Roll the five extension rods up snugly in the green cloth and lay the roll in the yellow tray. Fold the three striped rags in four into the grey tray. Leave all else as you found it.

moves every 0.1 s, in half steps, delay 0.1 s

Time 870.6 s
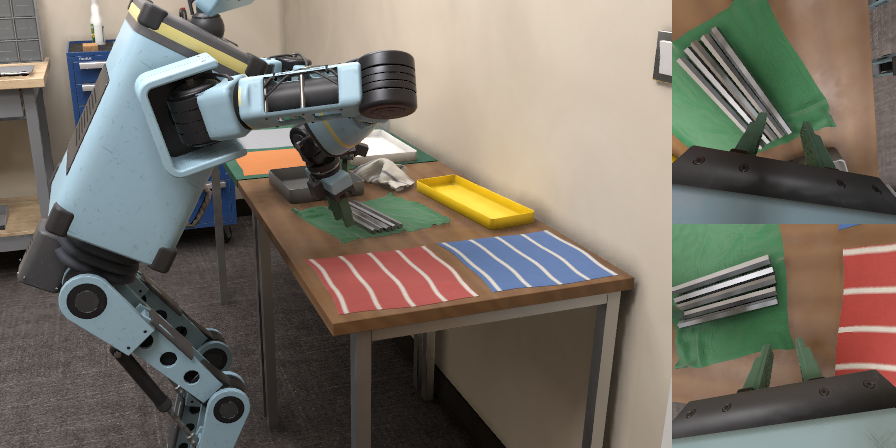C520 R503639643530592524549507413032e519555570 L497635682500600500403500525048e472578755

R498524514496500495500 L538502490502468499500
R501520507499500493500 L537504492502466499500
R502512503503500490500 L534504491499466498500
R501508502504500489500 L531504491499466498500
R502508503504500489500 L527504492500468500500
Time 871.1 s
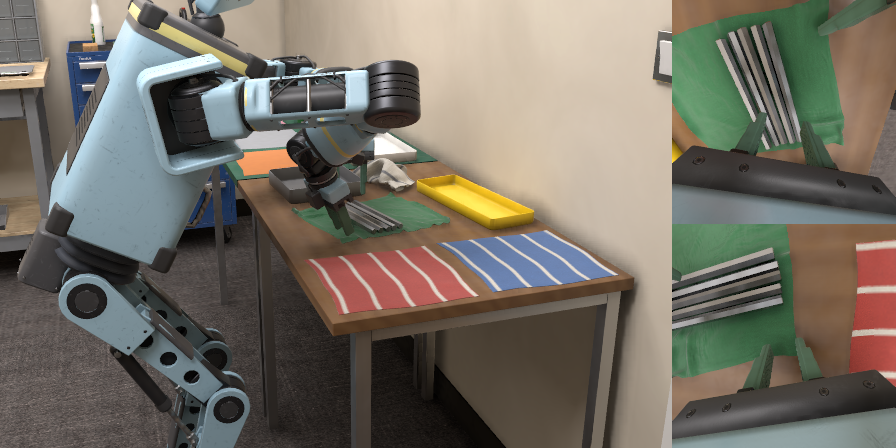C520 R503644646535591523549503413032e521560576 L507635680500600500400500495048e475579750

R502506503504500489500 L522506496500468500500
R501506502503500488500 L519508495500466500500
R500504500505502486500 L515510496500466500500
R500504500506500488500e501512514 L510512497500468500500
R501500502504500489500 L507514499500470500500
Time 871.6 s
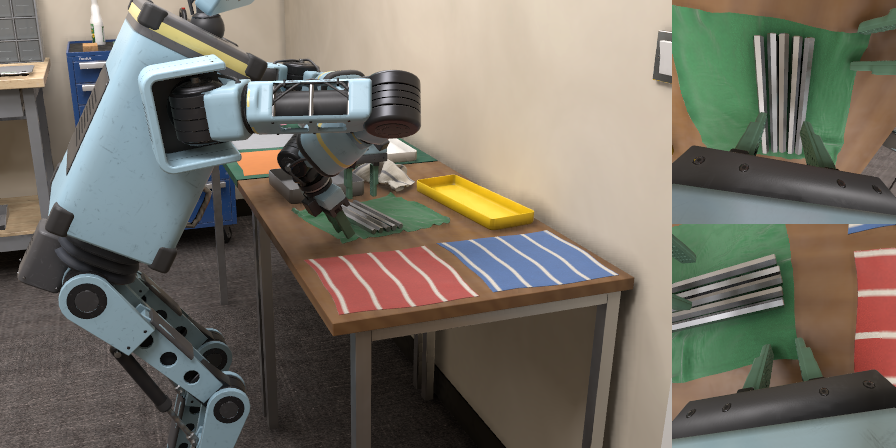C520 R503646646545585526549501413032e521564579 L512637679500600500406500465048e476581747

R501498502504500489500 L504514499500474500500
R500500500504500492500 L503524500
R500500500502500496500 L500532500502496499500
R500500500500500497500 L499524498
L500508500
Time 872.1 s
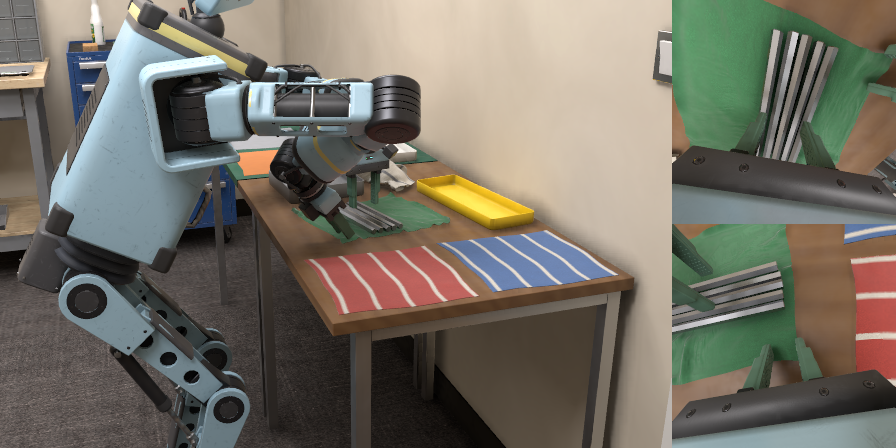C520 R503646647551581529549500413032e522566580 L513644679500600501413500451048e476584746

hold
R500500500
hold
L500502500
R498502501 L500504500498500501500
R497504502500500503500 L500506500
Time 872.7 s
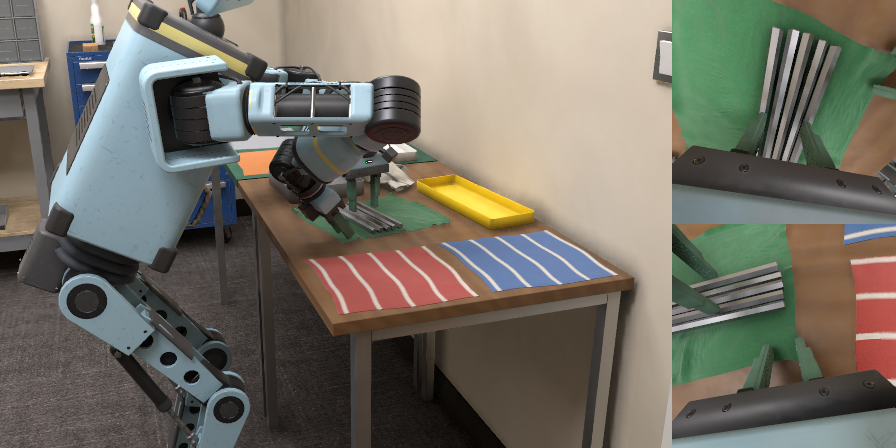C520 R503646647551581529549500413032e522566581 L513644679500600501413500451048e476585746

R497506502 L500506500
R497504500498500501500 L500506500499500498500
R497504500498500501500 L500506500
hold
hold
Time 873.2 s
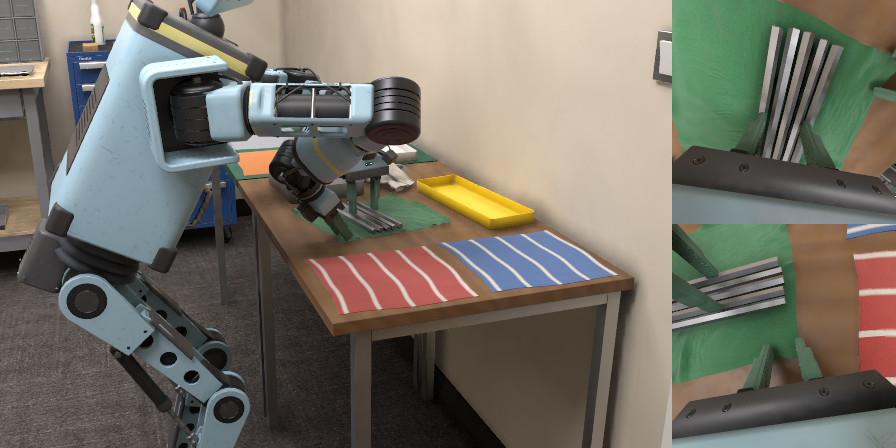C520 R502647647550582528549500413032e522567581 L513646679500600500413500451048e475586746

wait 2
R498502501 L500502500
L500504500
R500504500 L500506500
L500504500
R500504500 L500504500
R500504500500500500494 L500506500500500500504
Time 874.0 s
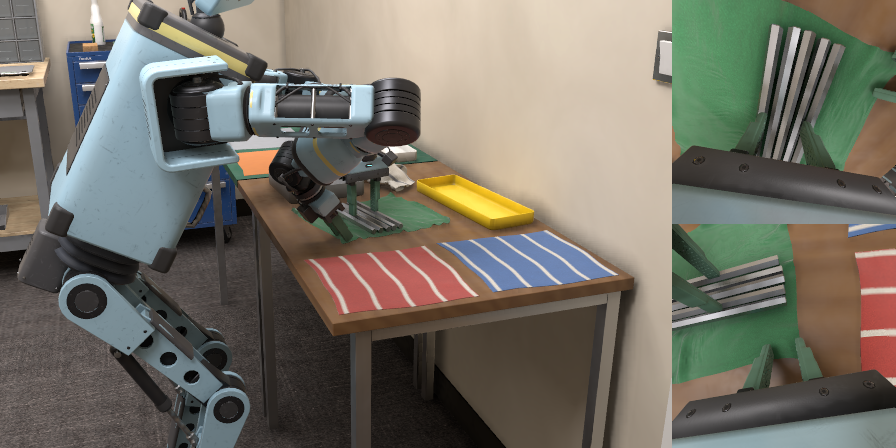C520 R502647647550582528549500413032e522567582 L513646679500600500413500451048e475586746

hold
L500504500
hold
R500504500498500501494 L500504500500500500506
hold
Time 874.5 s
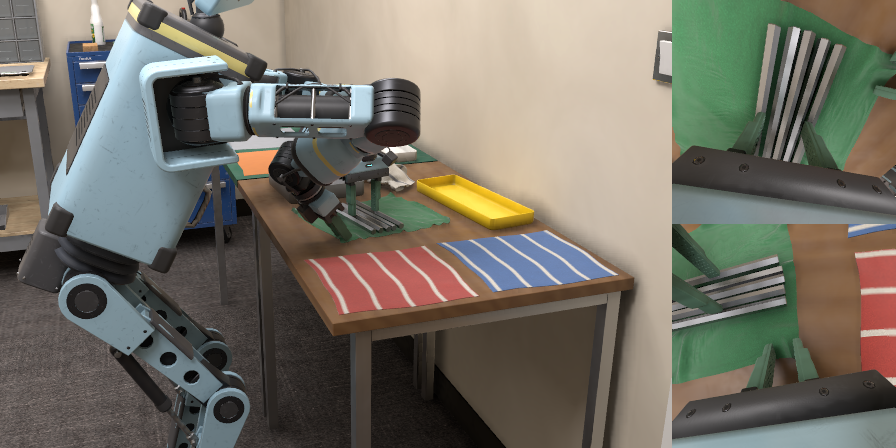C520 R502647647550582528549500413021e522567582 L513646679500600500413500451058e475586746

hold
hold
R502502499501500502495 L500504500500498500506
hold
L500504500500500500500
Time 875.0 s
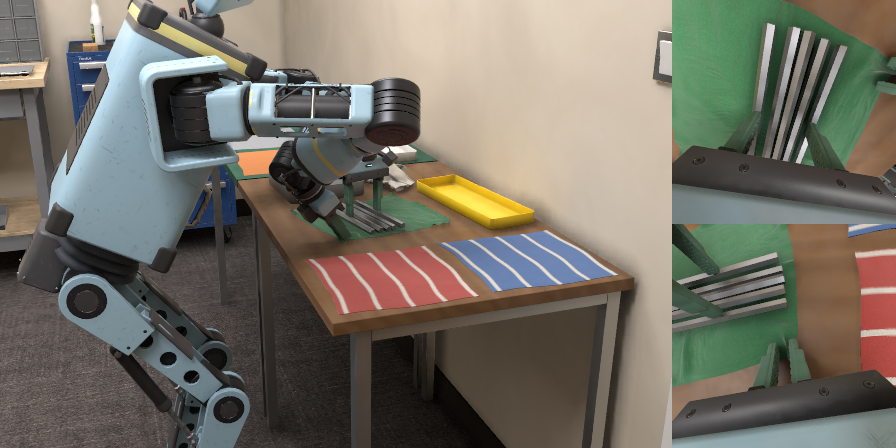C520 R502647647550582529549501413015e522567581 L513646679500600499413500451064e475586746

R500504500
R500504500500500500495 L500504500500500500506
hold
hold
R500504500498500501500
R500502500498500501497 L500504500500500500506
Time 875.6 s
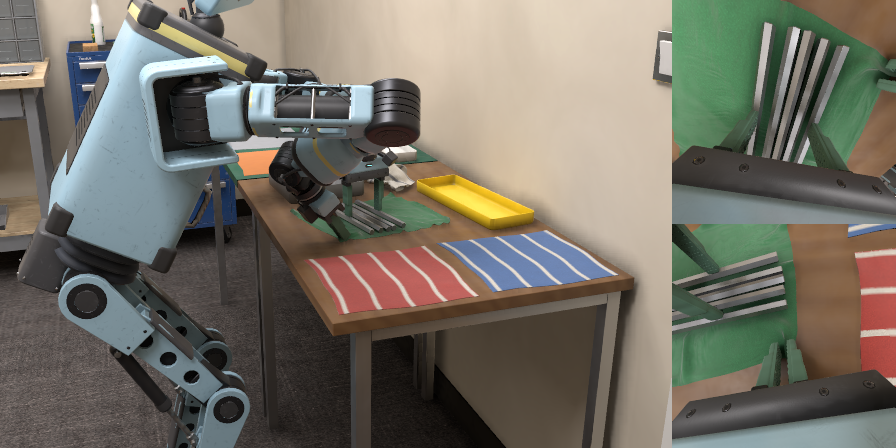C520 R502647647550582529549500413011e522567581 L513646679500600499413500451070e475586746

R500504500498500501497
hold
hold
R500502500500500500495 L500504500500500500506
hold
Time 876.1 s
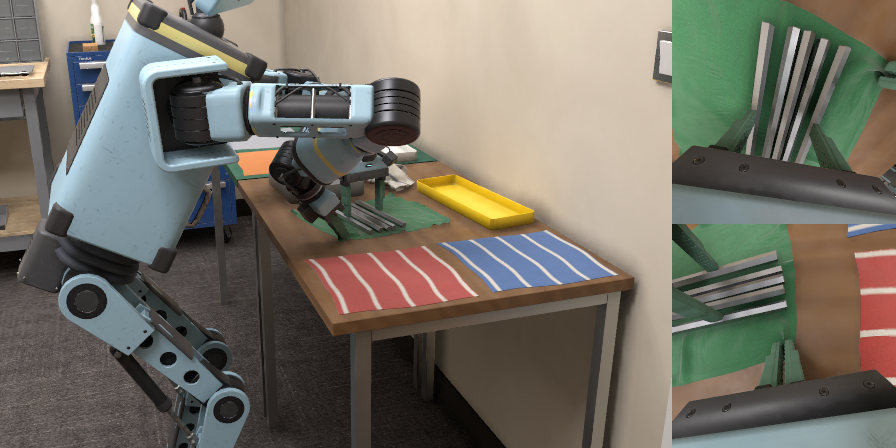C520 R502647647550582528549500413002e522567582 L513646679500600500413500451082e475586746

hold
R500504500
hold
hold
L501504502500500500504
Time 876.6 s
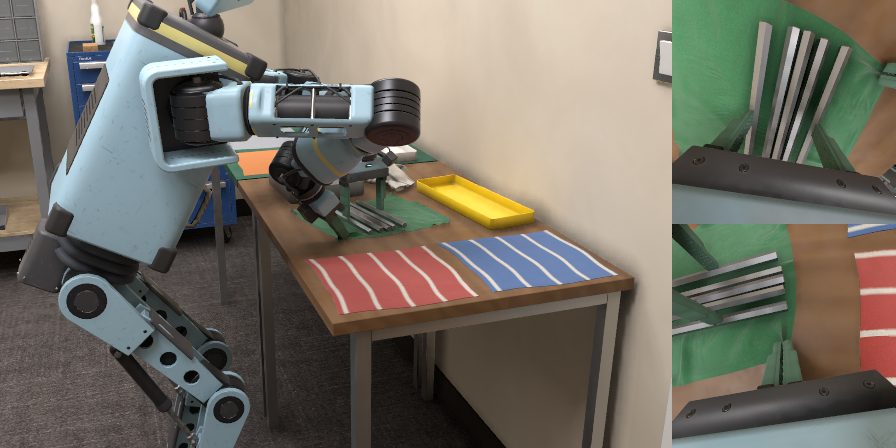C520 R502647647550582528549500413002e522567582 L513646679500600500413500451082e475586746

L501504502500500500507
hold
hold
hold
L500498500502500499500
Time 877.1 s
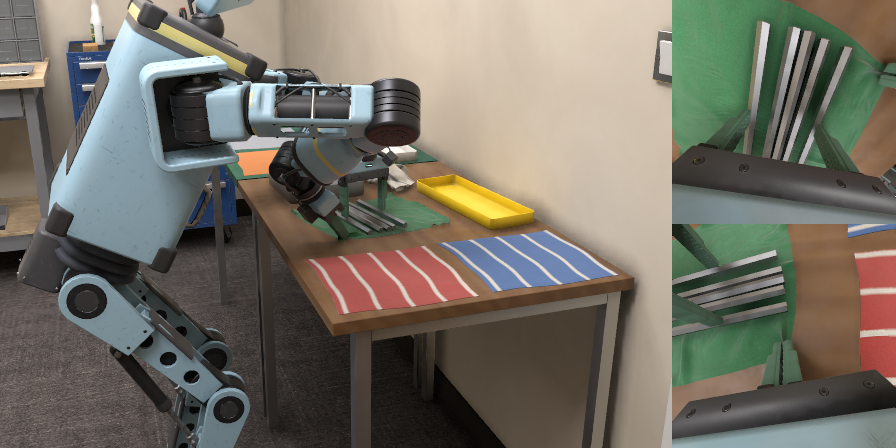C520 R502647647550582528549500413002e522567582 L513646679500600500413500451089e475586746

L500492500502500499481
L500492500
L500496500
L500498500
L500498500500500500482
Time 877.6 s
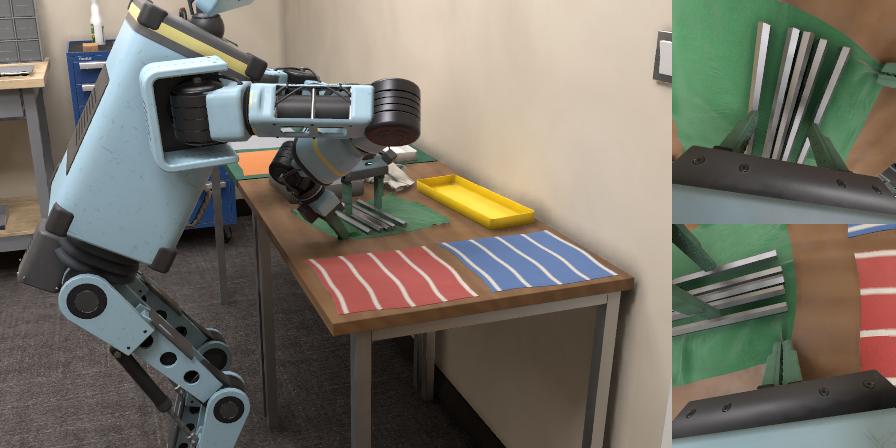C520 R502647647550582528549500413002e522567582 L513645679501600500413501451070e475585746

hold
hold
hold
L500502500500500500497
L500506500
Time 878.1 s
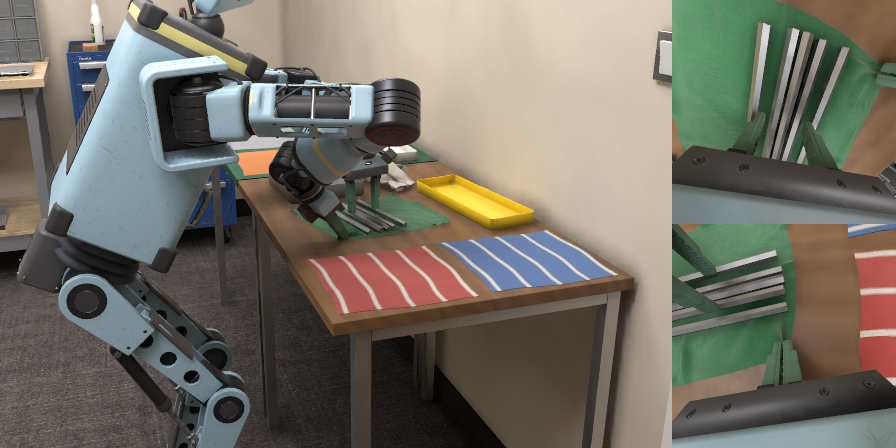C520 R502647647550582528549500413002e522567582 L513645679501600500413501451049e475585746

L500510500
hold
hold
hold
L502504499
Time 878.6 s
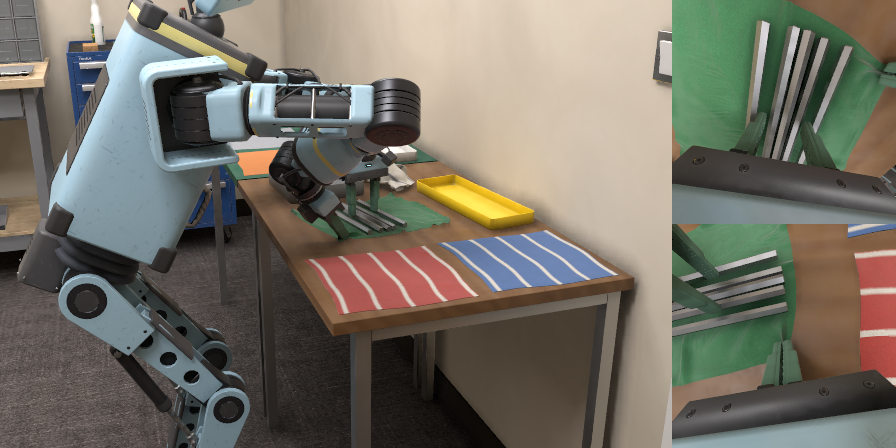C520 R502647647550582528549500413002e522567582 L513646679501600500413501451049e475586746

L502508499
L500510500
L500510500
L500506500500500503500
hold
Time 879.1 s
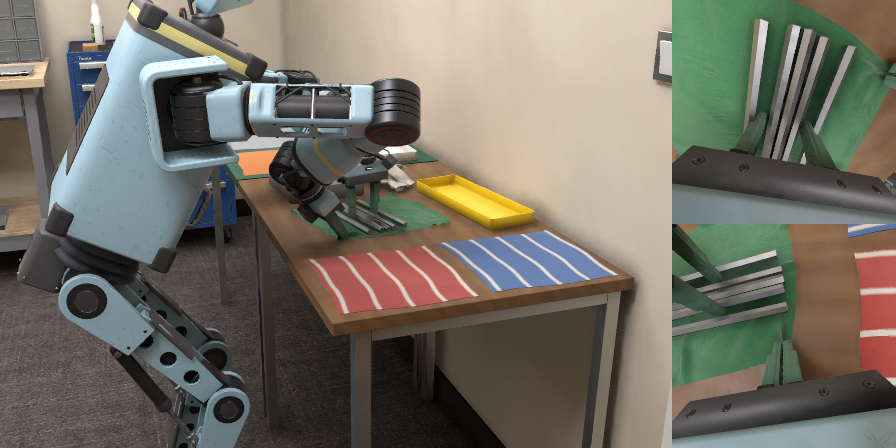C520 R502647647550582528549500413002e522567582 L513648679500600500413500451049e475587746

L502500499500500500500
hold
hold
L500500500500500500497
hold
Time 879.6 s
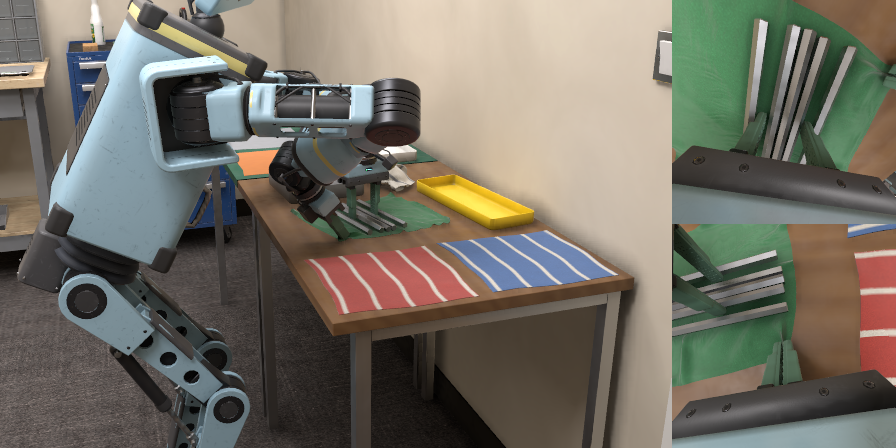C520 R502647647550582528549500413002e522567582 L513648678500600500413500451046e475587745

L501500502500500500497
hold
hold
hold
L500502500500500500504
hold
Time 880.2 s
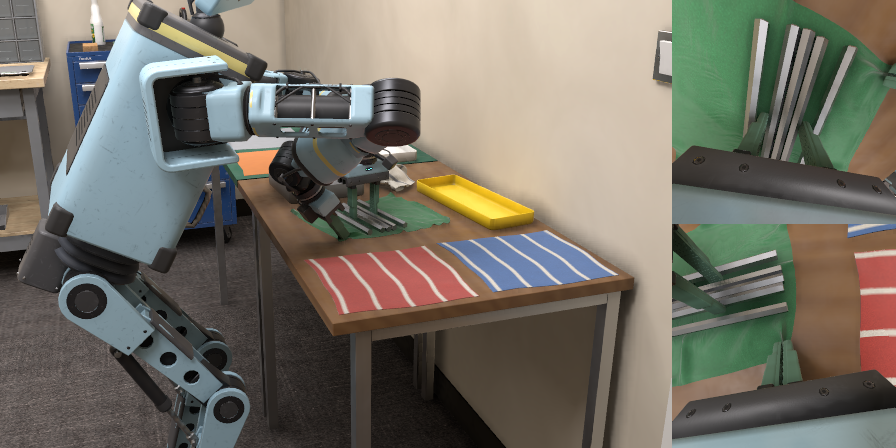C520 R502647647550582528549500413002e522567582 L513648679500600500413500451046e475587745

hold
hold
hold
hold
hold
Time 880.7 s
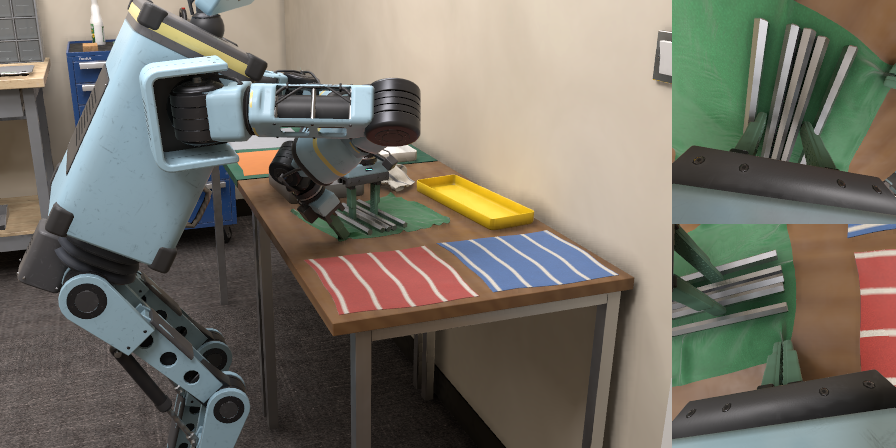C520 R502647647550582528549500413002e522567582 L513648679500600500413500451048e475587745

hold
L500488500
L497478500500498500488
L489476496
L479482489500500500485
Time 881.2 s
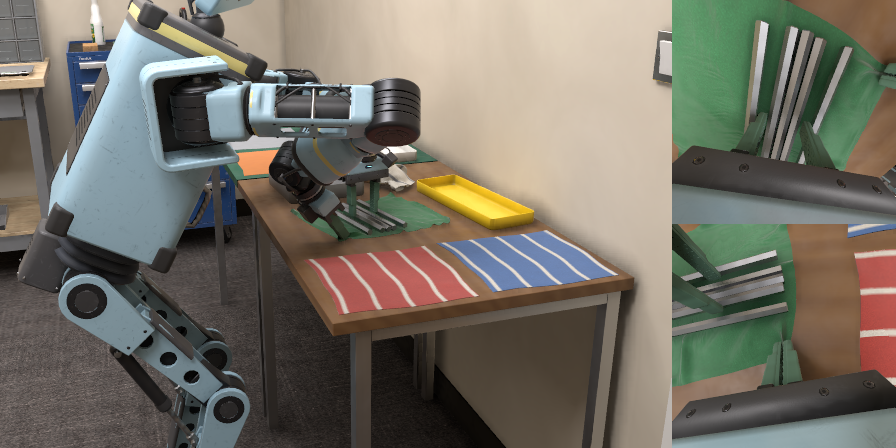C520 R502647647550582528549500413002e522567582 L513645678500600500413500450036e475585746

L466490483
L461500480500500500495
L466508483
L477508487
L487506493
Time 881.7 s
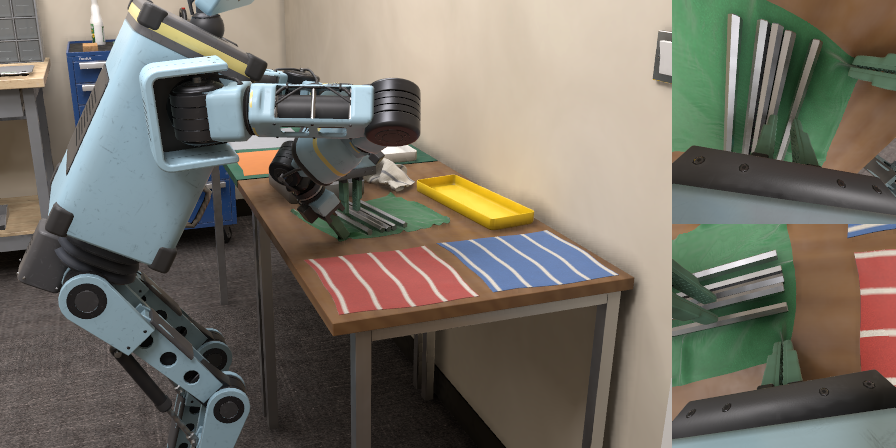C520 R502647647550582528549500413002e522567582 L504644674500600500413500450020e475587746

hold
L500500500
hold
hold
hold
L503508500
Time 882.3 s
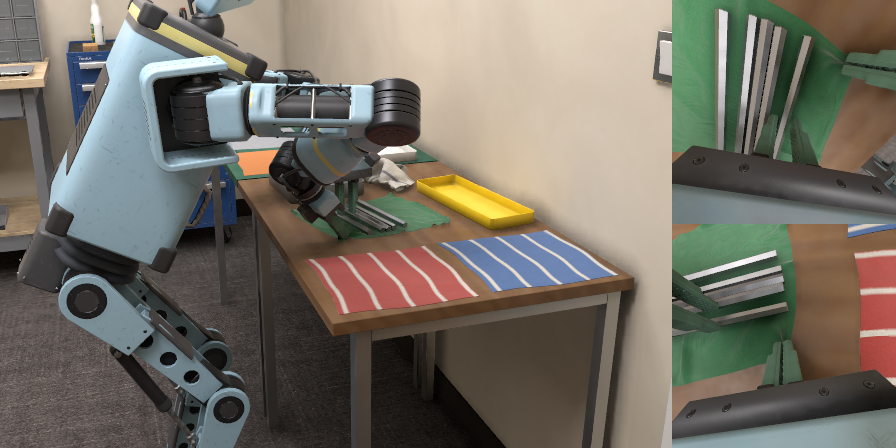C520 R502647647550582528549500413002e522567582 L503645673500600500413500450020e475587745

L503516500
L500520500500502500500
L500518500
hold
hold
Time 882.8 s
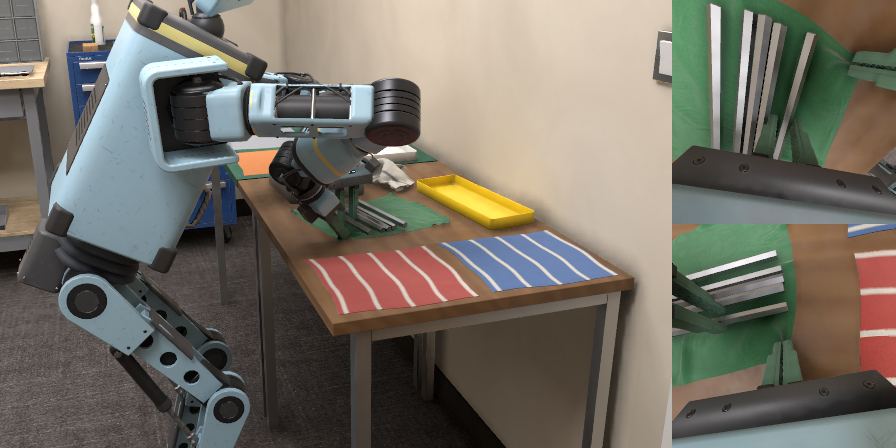C520 R502647647550582528549500413002e522567582 L503649673500600500413500451020e475589745

hold
hold
L501500502500500500480
hold
hold
hold
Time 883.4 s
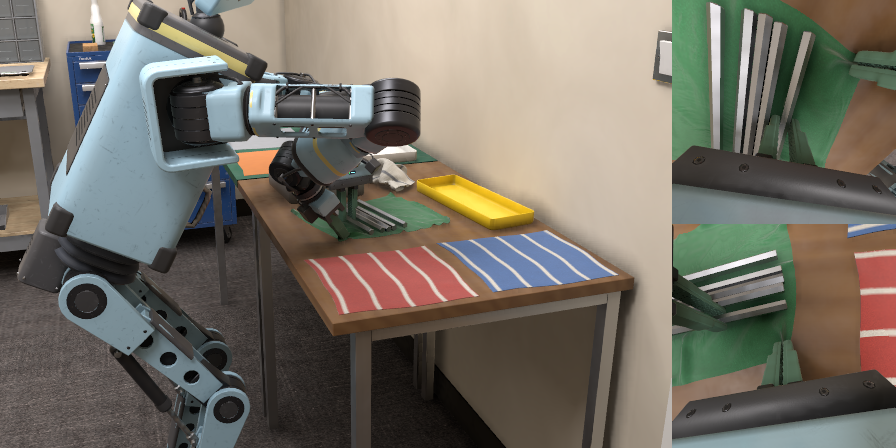C520 R502647647550582528549500413002e522567582 L504649674500600500413500451014e475589745

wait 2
L502492499
L503484500
L510476503
L517476509
L525482513
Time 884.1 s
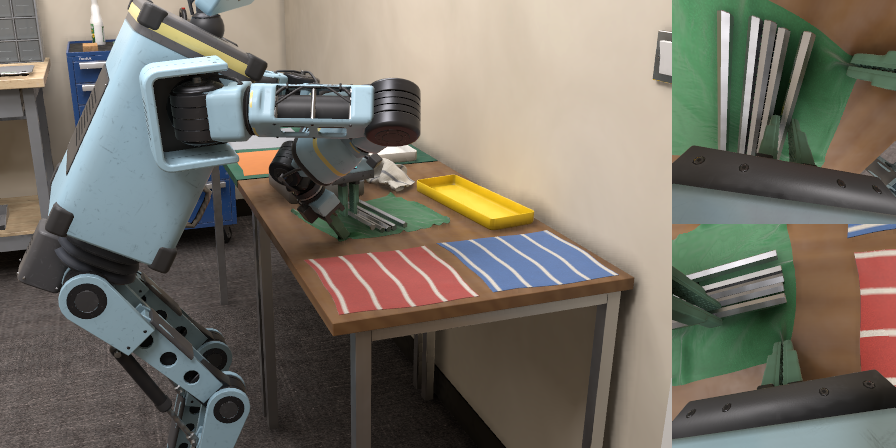C520 R502647647550582528549500413002e522567582 L506644674500600500413500451014e476586745

L530494515
L527502515
L519506511
L509504505
L504502502
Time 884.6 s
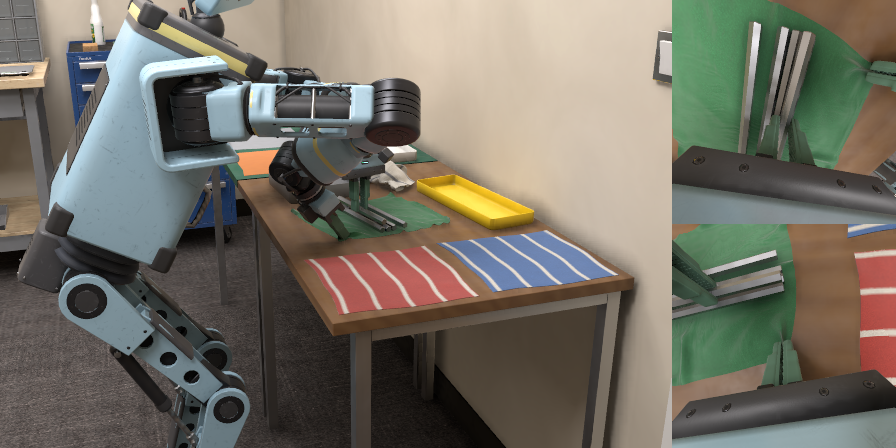C520 R502647647550582528549500413002e522567582 L511644678500600500413500451014e475586746

hold
hold
L500504500500498500500
L500506500
L500506500
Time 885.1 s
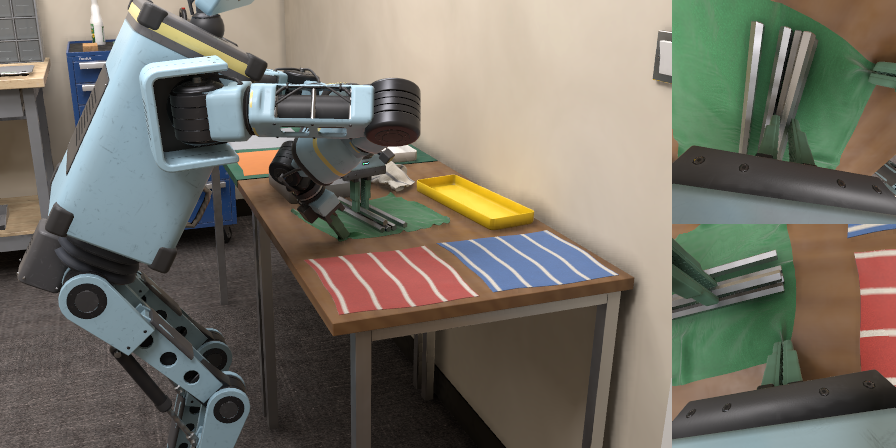C520 R502647647550582528549500413002e522567582 L511645678500600500413500450014e475586746

hold
hold
hold
L500500500500500500510
L500500500500500500504
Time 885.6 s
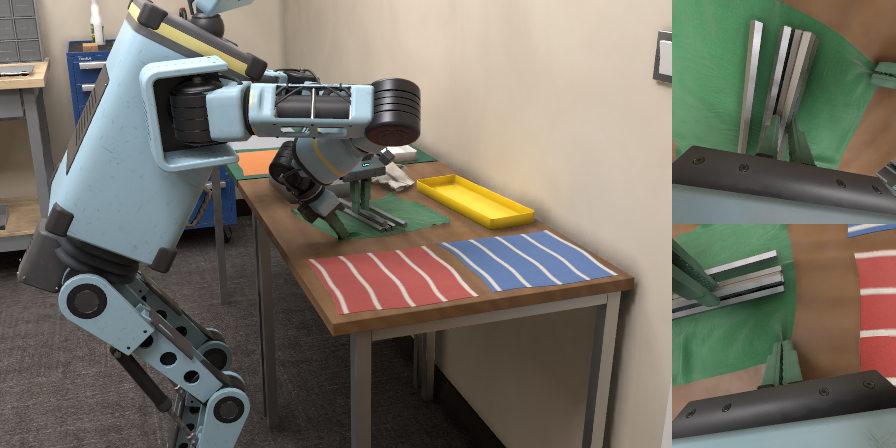C520 R502647647550582528549500413002e522567582 L511645678500600500413500450014e475586746

hold
hold
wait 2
L500492500
L500482500
L504478502
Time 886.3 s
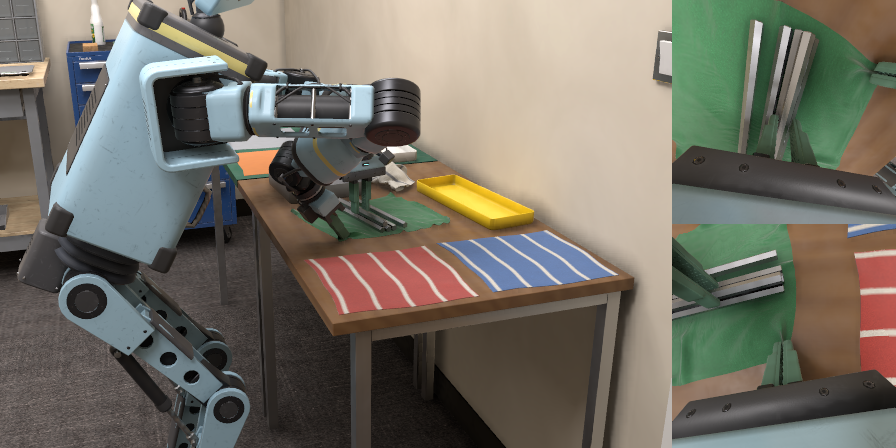C520 R502647647550582528549500413002e522567582 L511644678500600500413500450018e476585746

L508480504498502501503
L523484513
L537490522
L544498524
L542506521
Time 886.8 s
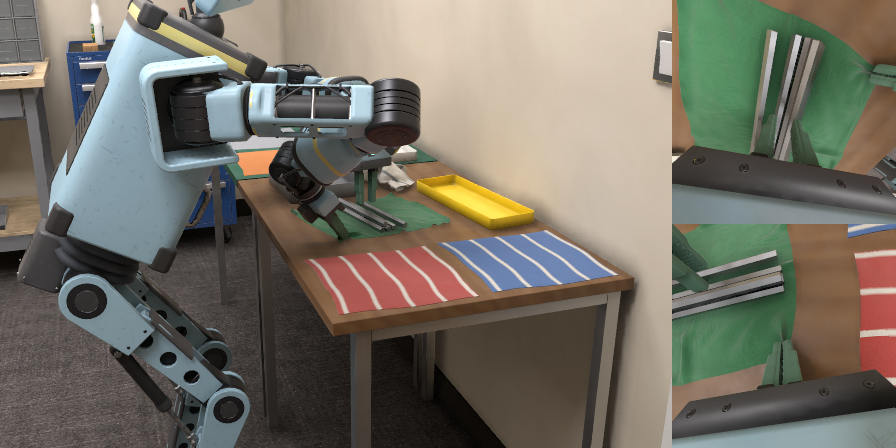C520 R502647647550582528549500413002e522567582 L517640681500600499413499451021e476583746

L531514517
L520520510
L509522505
L503518500
L500510500
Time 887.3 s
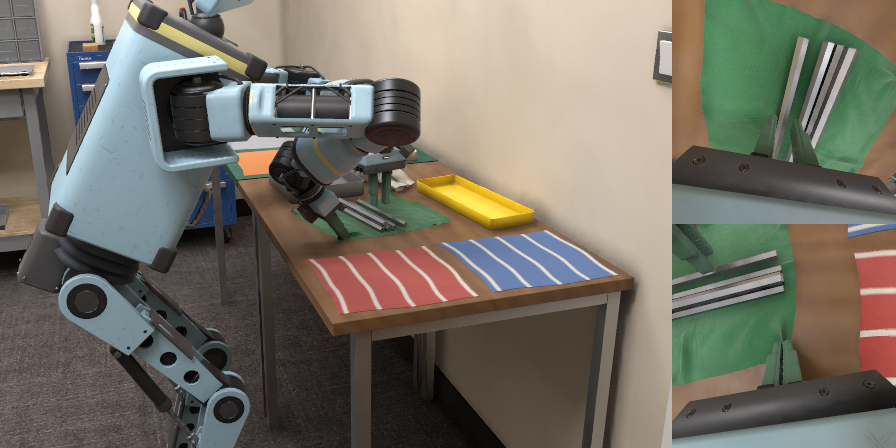C520 R502647647550582528549500413002e522567582 L523644684499600499413499451021e476585745

L500504500
hold
hold
L500506500
L502512499
L503516500502498499500
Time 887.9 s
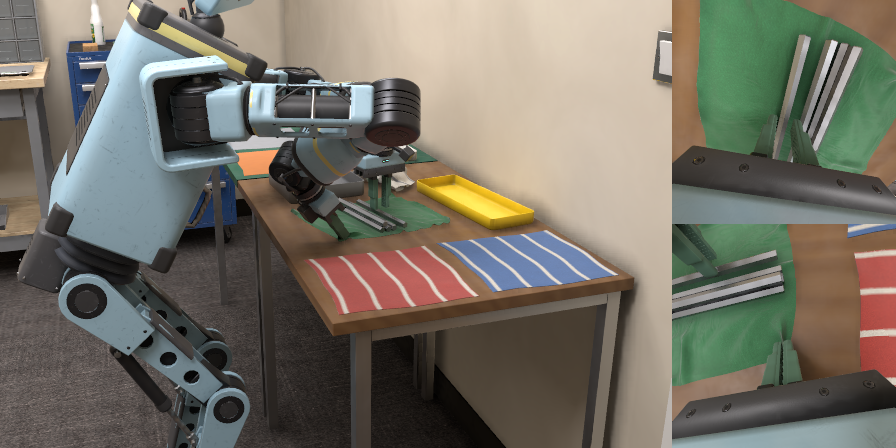C520 R502647647550582528549500413002e522567582 L523646684500600499413499451021e476586745

L503514500
L500508500
hold
hold
hold
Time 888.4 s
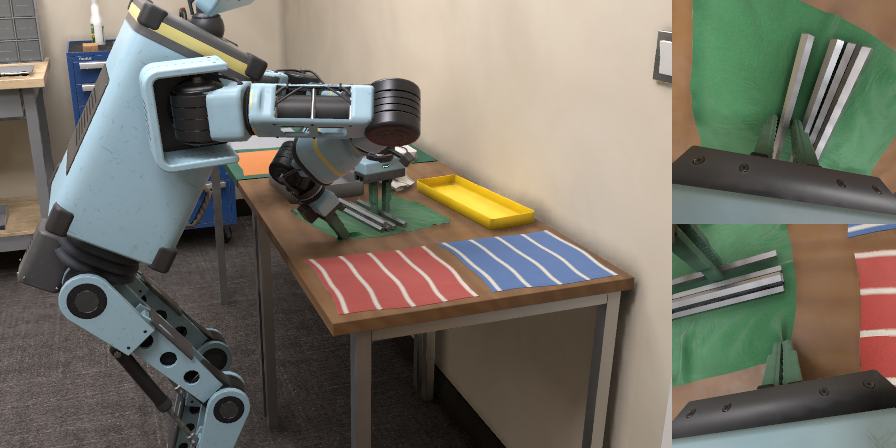C520 R502647647550582528549500413002e522567582 L523648684500600500413500450021e476587745

L501500502501500502506
hold
hold
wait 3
L500500500500500500473
hold
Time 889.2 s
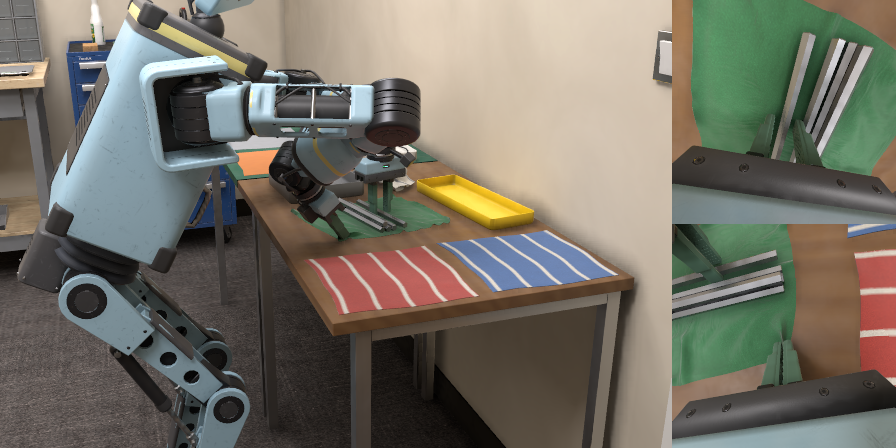C520 R502647647550582528549500413002e522567582 L523648684500600501413500450025e476586744

hold
hold
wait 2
L500496500495500504500
L500490500492502509500
L500484500490502516500
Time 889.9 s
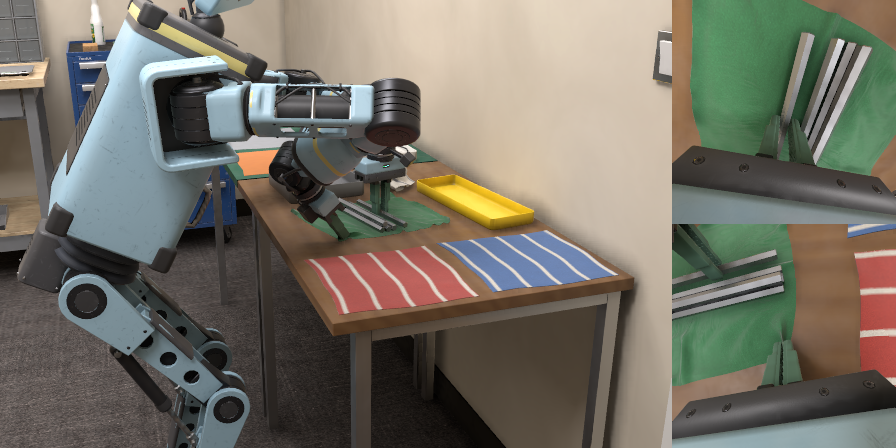C520 R502647647550582528549500413002e522567582 L523648684498600499413497451014e476586745

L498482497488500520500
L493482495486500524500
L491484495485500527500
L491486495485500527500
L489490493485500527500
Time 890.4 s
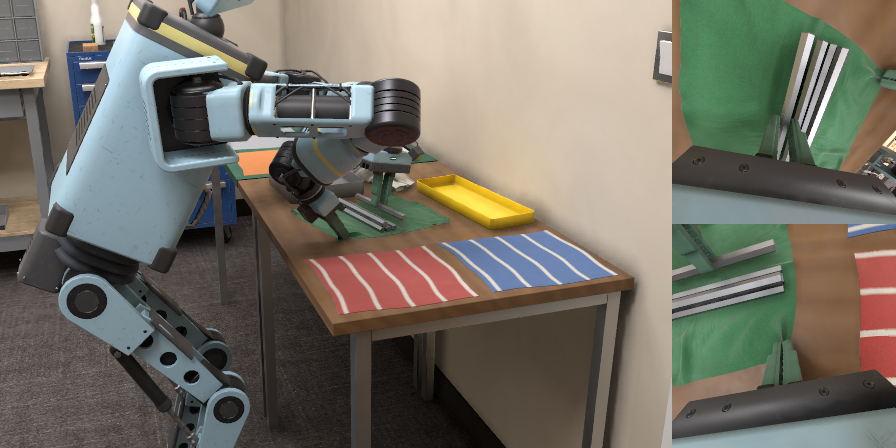C520 R502647647550582528549500413002e522567582 L522643683477596486416473453014e477587742

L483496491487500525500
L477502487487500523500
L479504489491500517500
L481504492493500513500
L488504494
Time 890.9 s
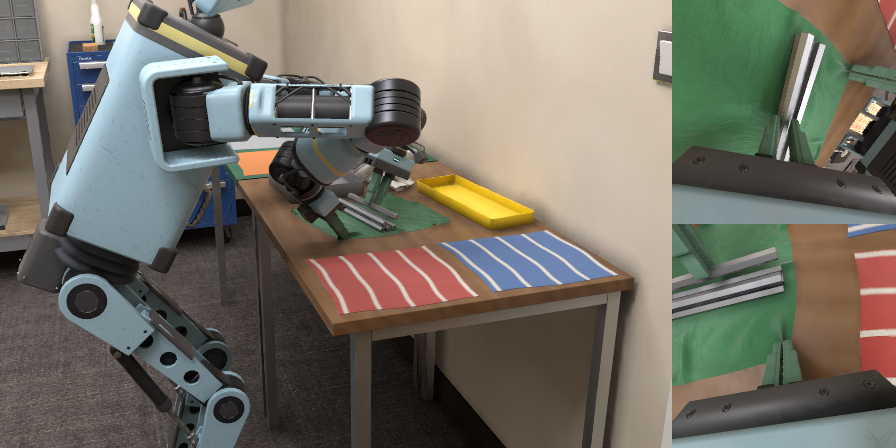C520 R502647647550582528549500413002e522567582 L517643680459588476424452457015e477591739

hold
hold
hold
hold
hold
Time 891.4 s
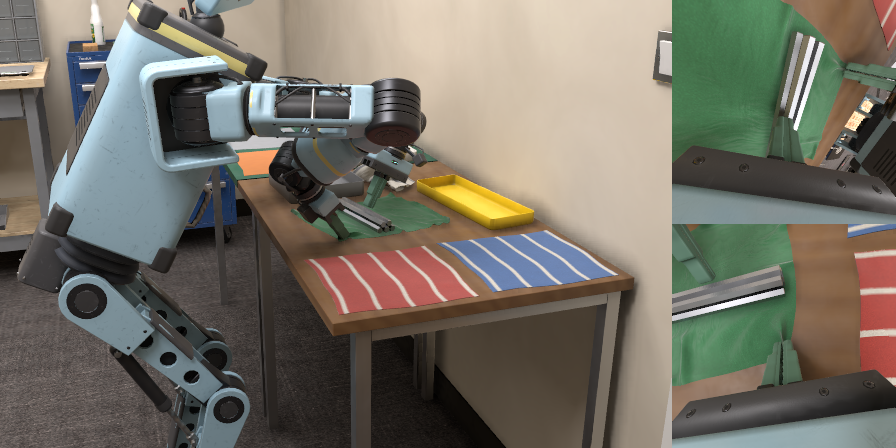C520 R502647647550582528549500413002e522567582 L516643680457587475425450457000e477591739

R500500500500500500500
hold
hold
hold
hold
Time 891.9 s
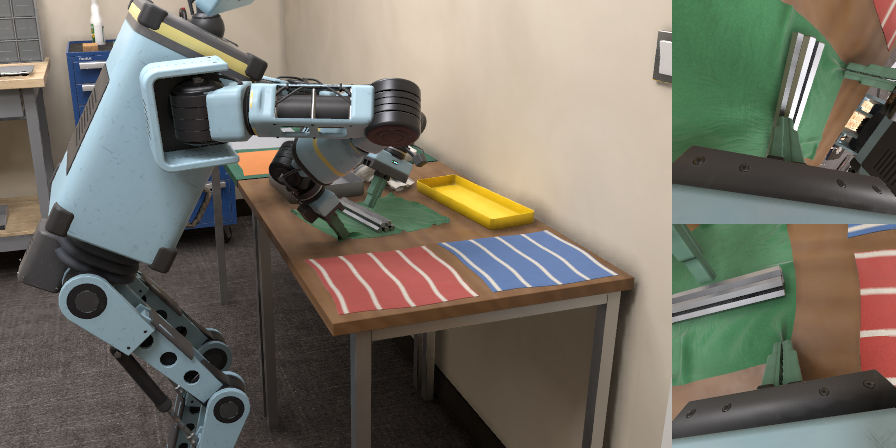C520 R502647647550582528549500413002e522567582 L516643680457587475424450457000e477591739

L504490502502500499512
L507482505503500498524
L504482502507500489500
L497490500511500481525
L492494496511500476500
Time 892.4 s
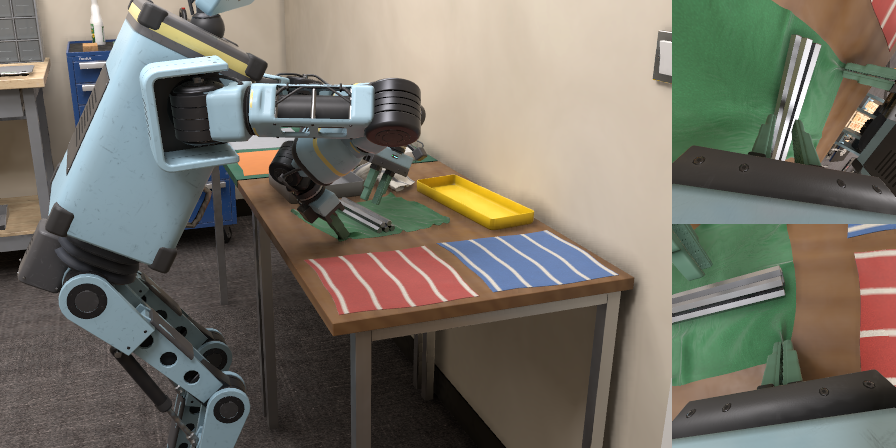C520 R502647647550582528549500413002e522567582 L516640680464591479421458455038e477588741

L488496494515500473511
L487500493516500472500
L487502493515500473505
L487504493515500473500
L487510493515500473500
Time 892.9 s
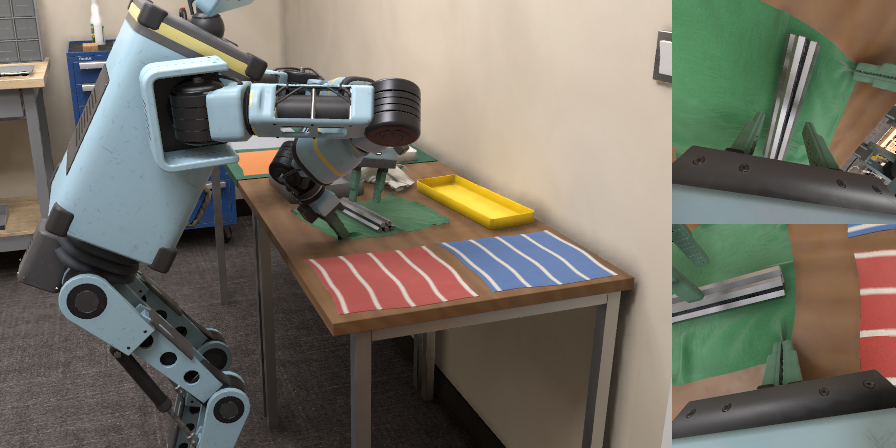C520 R502647647550582528549500413002e522567582 L513640679488599493414486451054e476585746

L491518495511500479500
L497524500509500485500
L500534500
L500538500502500499503
L500526500
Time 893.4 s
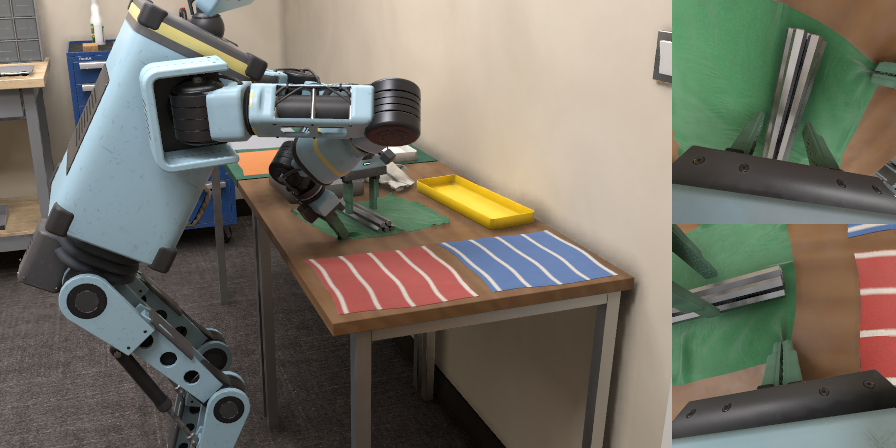C520 R502647647550582528549500413002e522567582 L512647678499600500413499451057e475587746

hold
hold
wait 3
L500500500500500500497
L500502500500500500496
L500502500500500497497
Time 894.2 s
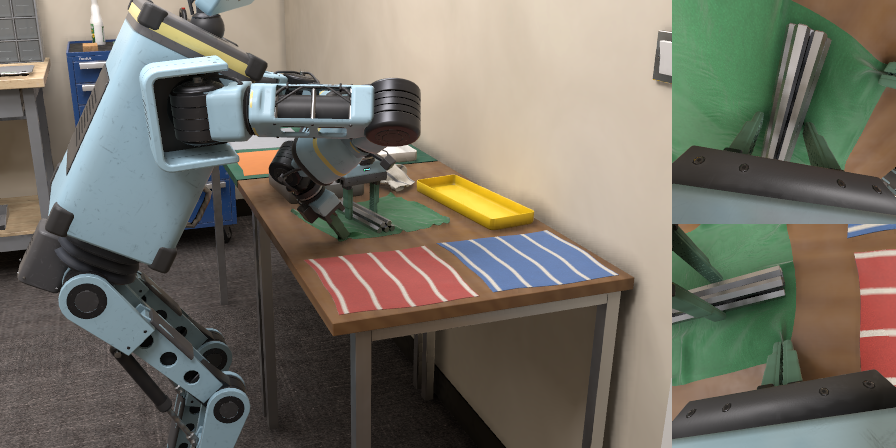C520 R502647647550582528549500413002e522567582 L512648678500600500413500451053e475588746

hold
L500500500500500500497
hold
L500500500500500500497
hold
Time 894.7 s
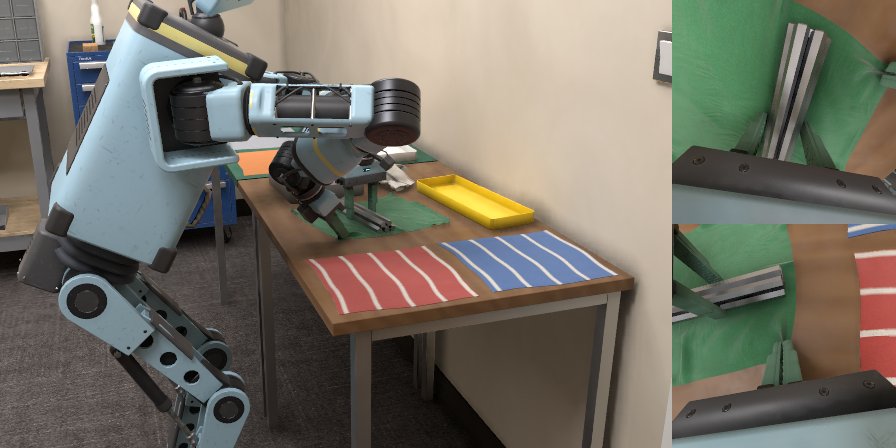C520 R502647647550582528549500413002e522567582 L512649678500600500413500451045e475588746

L500500500500500500497
hold
hold
hold
L500500500500500500506
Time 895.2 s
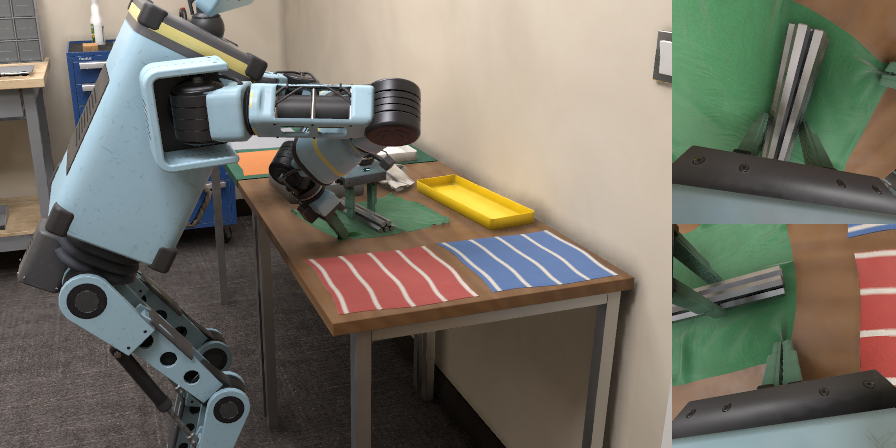C520 R502647647550582528549500413002e522567582 L512648678500600500413500451044e475588746

hold
hold
hold
hold
hold
L500480500
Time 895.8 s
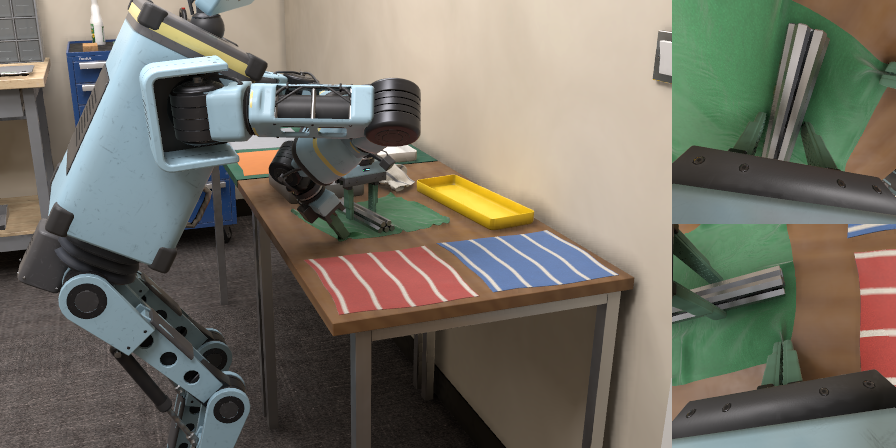C520 R502647647550582528549500413002e522567582 L512649678500600500413500451050e475588746

L498460501500502500500
L498454501500506500500
L498462501500512500497
L494474502500522500500
L488484507500530500500
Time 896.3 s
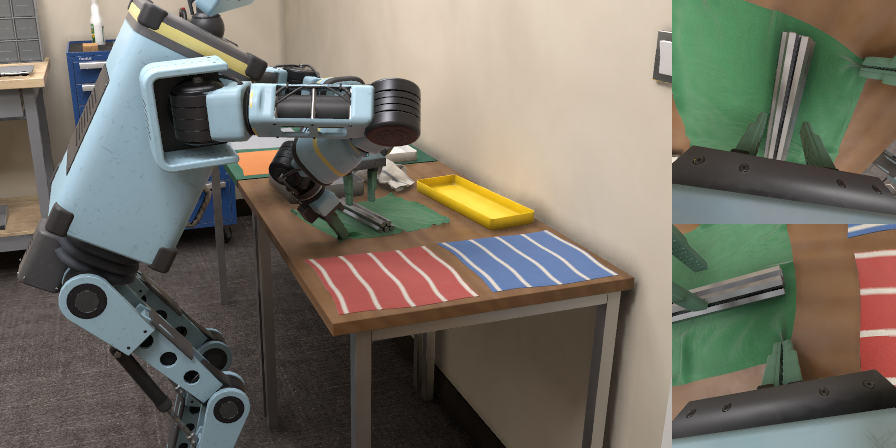C520 R502647647550582528549500413002e522567582 L511639678501600500409500459047e476583747

L480488510501532502500
L476490511501534502496
L471492512500534500500
L470494513500534500497
L467494516500534500500
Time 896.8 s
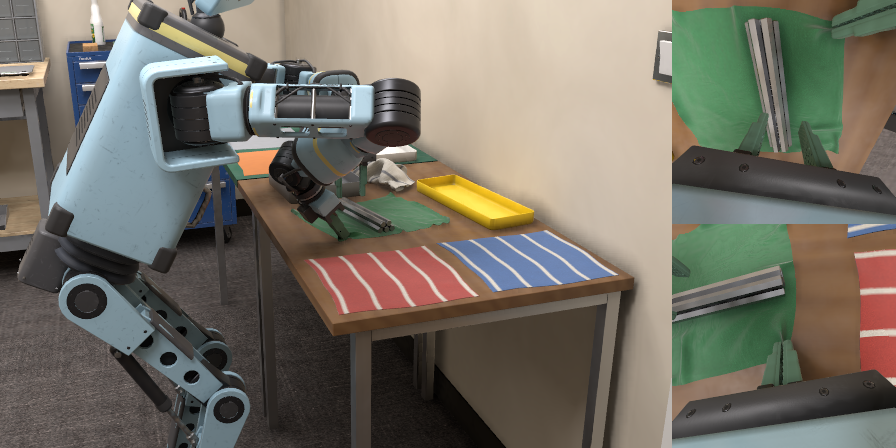C520 R502647647550582528549500413002e522567582 L504636681500600500401500489040e473581752

L467496516500534500500
L466498514500534500500
L466498514500534500496
L467498510500534500500
L470498511502534499500
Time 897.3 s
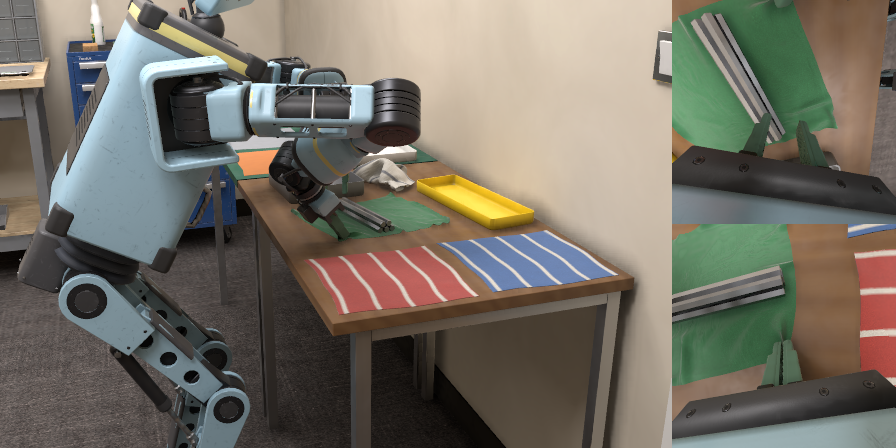C520 R502647647550582528549500413002e522567582 L495635685500600500402501522036e469580758

L473500508506532498500
L476502509509532495500e501484502
L478504507511530491500
L478504507511530491497
L478506507511530491497
